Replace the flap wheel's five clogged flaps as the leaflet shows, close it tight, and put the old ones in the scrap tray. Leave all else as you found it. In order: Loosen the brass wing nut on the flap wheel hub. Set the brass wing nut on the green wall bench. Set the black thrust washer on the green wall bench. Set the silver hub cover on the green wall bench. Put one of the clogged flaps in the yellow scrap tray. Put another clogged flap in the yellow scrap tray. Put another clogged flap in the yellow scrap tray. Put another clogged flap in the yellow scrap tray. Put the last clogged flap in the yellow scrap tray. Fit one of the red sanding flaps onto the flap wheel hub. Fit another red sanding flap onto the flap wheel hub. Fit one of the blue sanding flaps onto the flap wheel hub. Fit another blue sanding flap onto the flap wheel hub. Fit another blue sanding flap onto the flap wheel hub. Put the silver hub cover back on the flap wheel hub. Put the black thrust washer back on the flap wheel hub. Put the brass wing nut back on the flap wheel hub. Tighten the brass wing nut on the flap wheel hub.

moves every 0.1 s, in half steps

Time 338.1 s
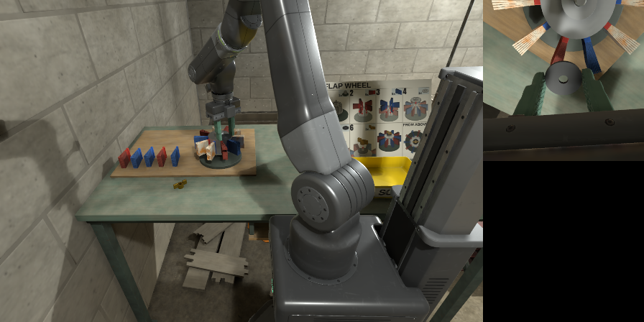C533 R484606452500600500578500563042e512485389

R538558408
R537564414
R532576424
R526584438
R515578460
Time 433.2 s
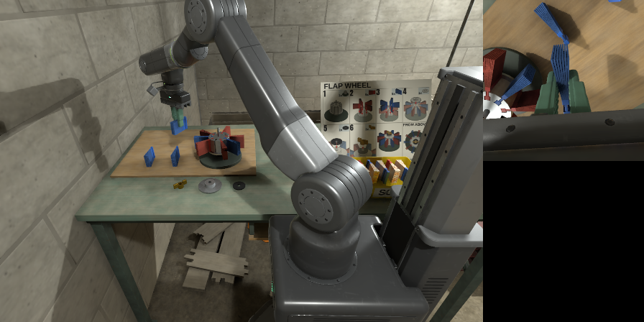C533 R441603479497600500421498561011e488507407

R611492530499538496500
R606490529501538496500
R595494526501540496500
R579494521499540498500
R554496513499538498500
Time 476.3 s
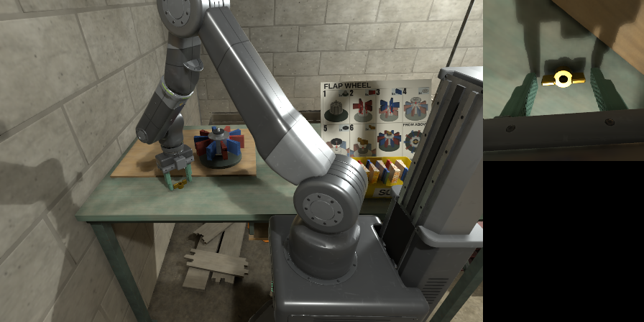C533 R443636430500600500577500563062e479503388

hold
R504500499
R504498499501500502474
hold
hold
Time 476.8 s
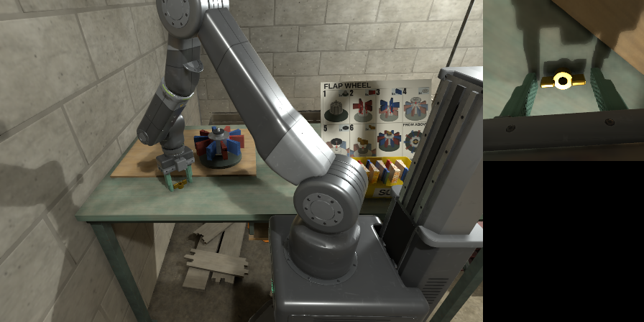C533 R443637430500600500577500564062e479503389

hold
hold
hold
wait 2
R501484498
R501464498
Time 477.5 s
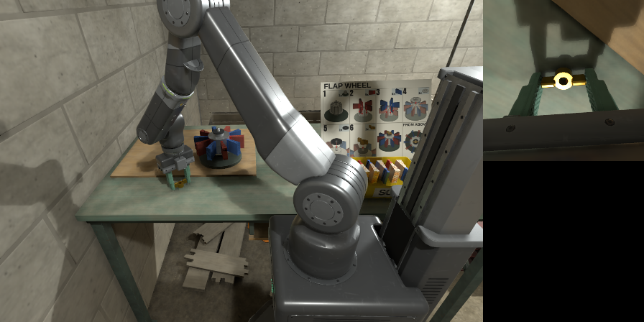C533 R443635430500600500577500563049e479502388

R502434501
R509410508
R522402525
R536406544
R548422563
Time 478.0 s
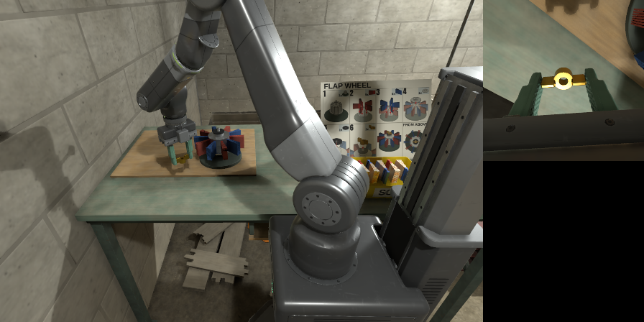C533 R448613437499600500577500564049e492492384

R557438575
R564454583
R567464587
R568474589
R568478589
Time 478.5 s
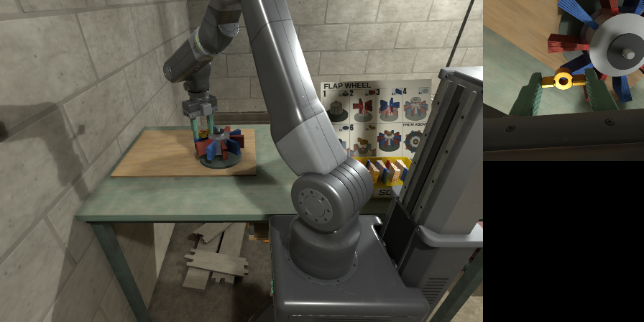C533 R465603460499600500577501564049e502490392

R560482578
R550484563
R533488542
R519494524
R509496510
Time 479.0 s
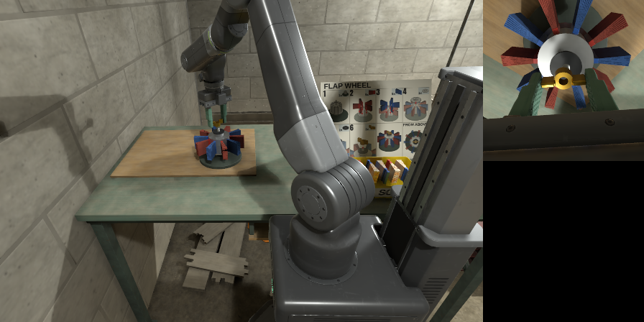C533 R475600473500600500577500564049e506492400

R505498503
hold
R502498499
hold
hold
R501504498
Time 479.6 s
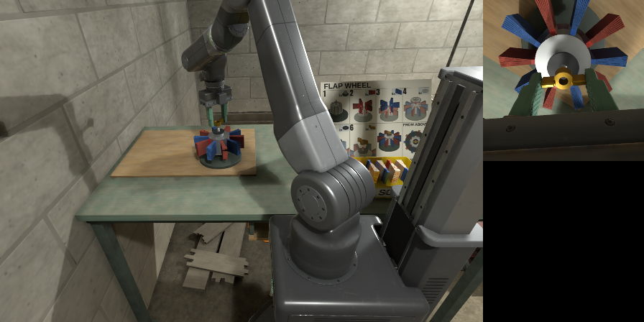C533 R475600473500600500577500563049e507493400

R501508496
R501512496
R501512498
R501514498
R501514498
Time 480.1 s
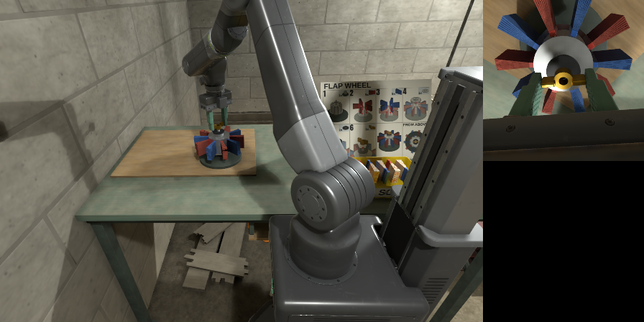C533 R475604473500600500577500563049e506494401

hold
R501502498
hold
hold
R501502498499524498500
R501502498499548498500
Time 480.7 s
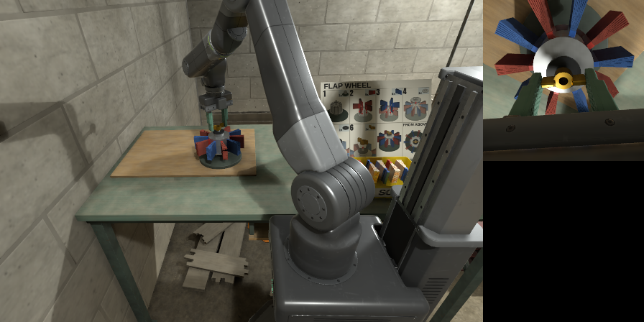C533 R475604473500600500584500554049e505494402

R501502498500570500500
R501502498500580500500
R501502498500572500500
R501502498500552500513
R501502498500528500500
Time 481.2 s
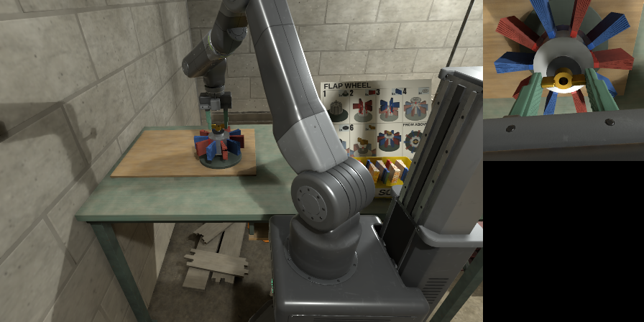C533 R475604473500600501600500501049e505494402

hold
hold
hold
hold
R502496485
R506494471
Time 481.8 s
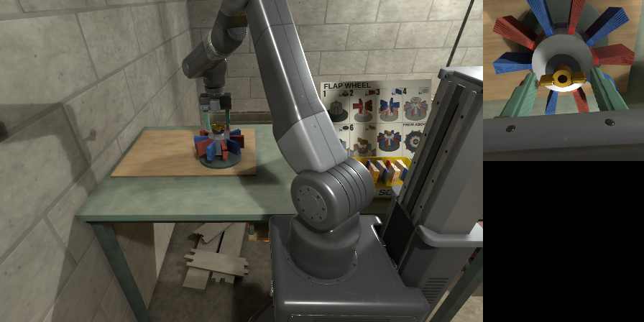C533 R476605471500600500600500499062e506494401

R518494470
R528496481
R517498510
R502498535
R498500549499496498500
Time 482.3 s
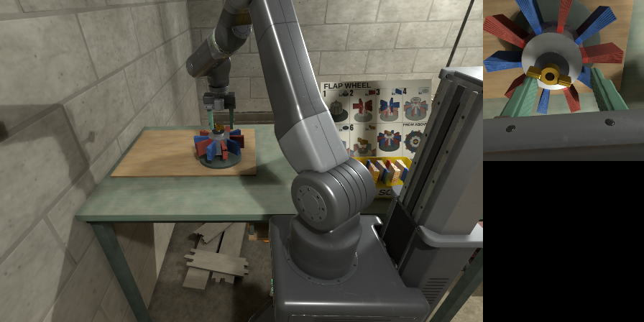C533 R479604473500600500600500499062e507492401

R504500551500490500500
R520500540500486500500
R536498525500486500500
R546498507502486499500
R546498495502488499500
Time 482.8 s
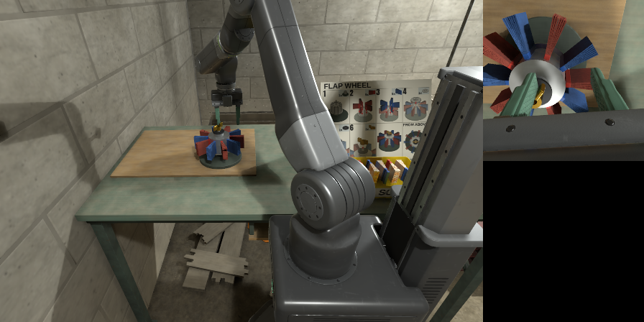C533 R486604480500600500599500512062e509495406

R536498479500486500500
R522498467500486500500
R510500457500486500500
R504500455500486500500
R487498462500486500500
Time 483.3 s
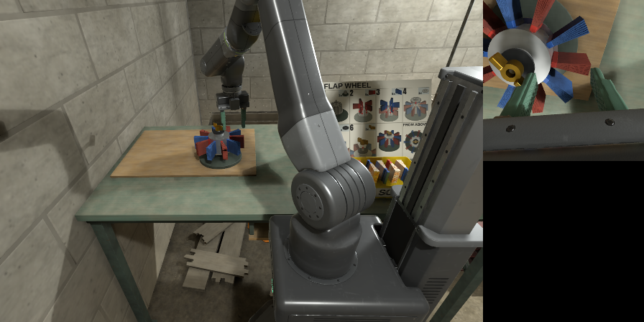C533 R490604472500600500597500524062e512491401

R469498472500486500500
R456500486500486500500
R454500499500486500500
R459500518500486500500
R470500534500486500500
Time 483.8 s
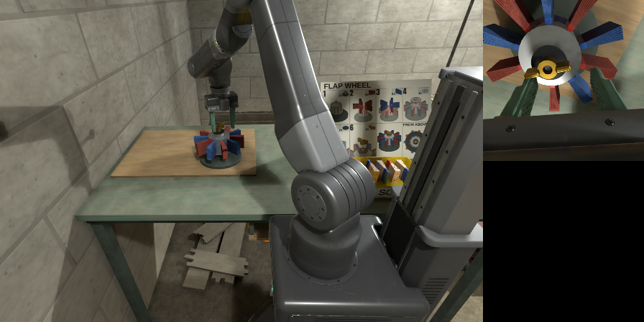C533 R480604472500600500593500536062e508492400

R479500544500486500500
R487498548501486502500
R503498545501486502500
R521500538500486500500
R537498527500486500500
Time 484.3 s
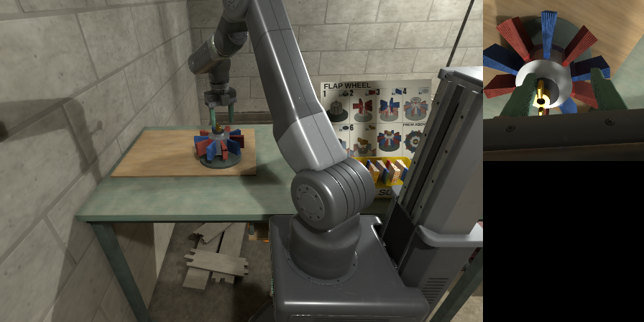C533 R480605483500600499587500549062e506498408

R543498512502486499500
R542498494502488499500
R534498475500488500500
R527498465500486500500
R520500461500486500500
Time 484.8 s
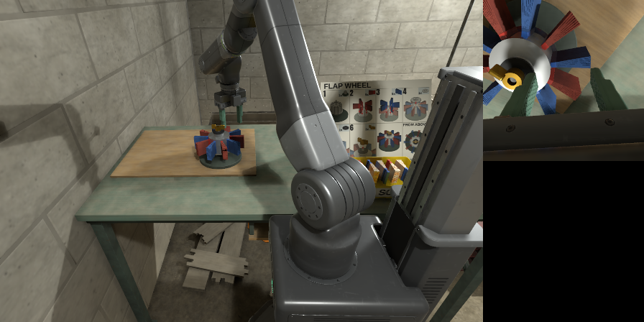C533 R488605480500600500581500559062e510495406

R503500460500486500500
R482500461500486500500
R466498468500486500500
R457498481500486500500
R456500500500486500500
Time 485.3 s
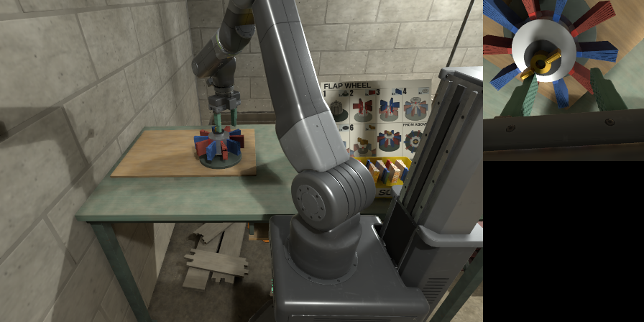C533 R482605473500600500573500569061e509492401

R458500519500484500500
R461500532500486500500
R467500537500486500500
R485498542501486502500
R506498542501486502500
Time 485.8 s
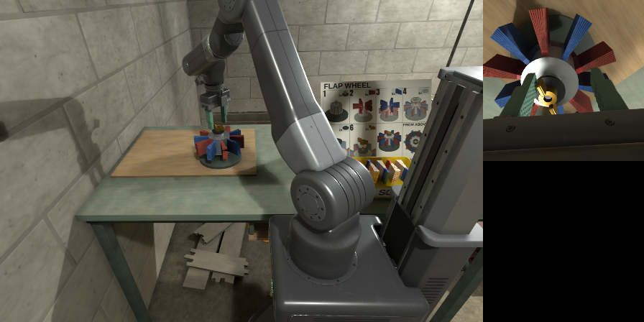C533 R475605482500600500563500578062e504498407

R524498539500488500500
R533498528500488500500
R538498510502486499500
R541500490502486499500
R539500478500486500500
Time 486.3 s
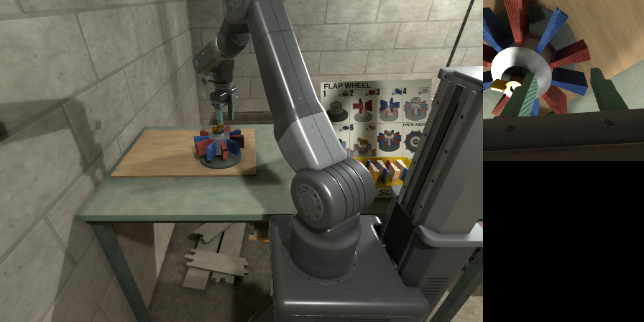C533 R483605486500600500553500585062e507499410

R533498472500486500500
R518498463500486500500
R500498456500486500500
R481500458500486500500
R467498466500486500500
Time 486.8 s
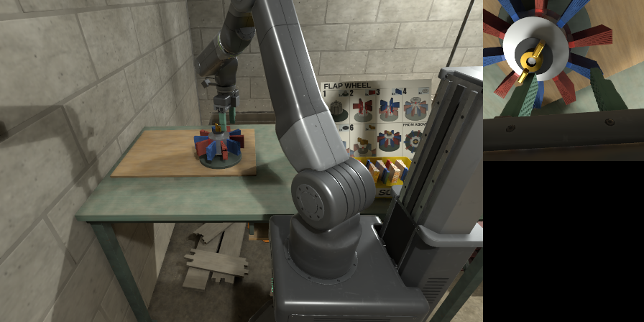C533 R484605477500600500541500591061e509494404

R458498483500486500500
R452500501500486500500
R453500512500486500500
R456500519500486500500
R467500530500486500500
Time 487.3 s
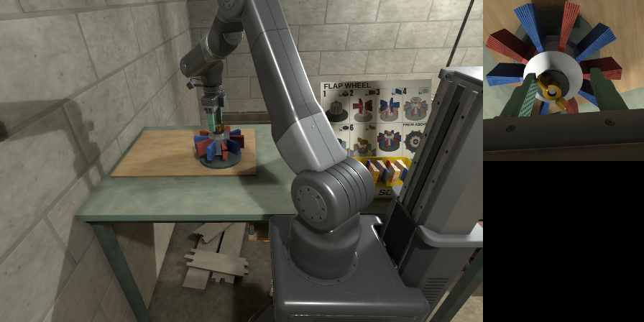C533 R472605479501600500529500596062e503497405

R485500542500486500500
R507498544501486502500
R520498540501486502500
R532498524501486502500
R539498505500488500500
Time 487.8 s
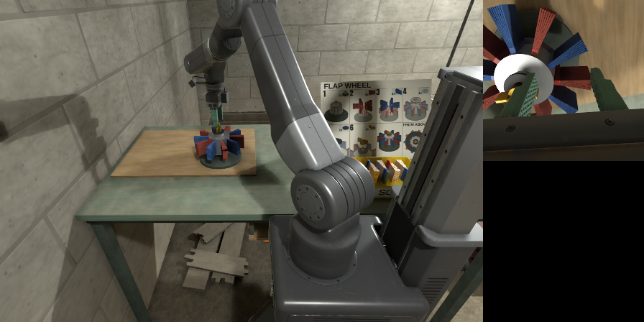C533 R475606488500600499516501599062e503502412

R542498494502488499500
R540498486502486499500
R532498474500486500500
R517498460500486500500
R499498452500486500500
